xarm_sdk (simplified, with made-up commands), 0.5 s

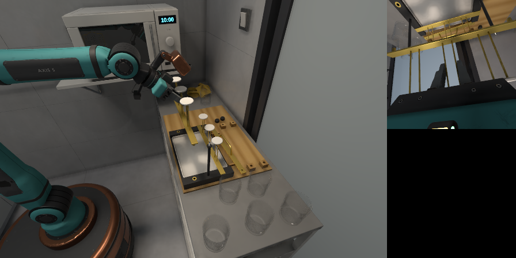R 675 -206 1096, 69 -19 -70, 27 96 0, 27. Base. Camera 421 -724 1420, 39 67 -63, 85 -52 -3
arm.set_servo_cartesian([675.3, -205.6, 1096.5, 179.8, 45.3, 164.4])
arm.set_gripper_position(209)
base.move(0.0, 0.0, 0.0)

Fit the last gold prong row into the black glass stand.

arm.set_servo_cartesian([673.9, -205.4, 948.3, 179.8, 44.9, 164.5])
arm.set_gripper_position(0)
base.move(0.0, -0.1, 0.0)
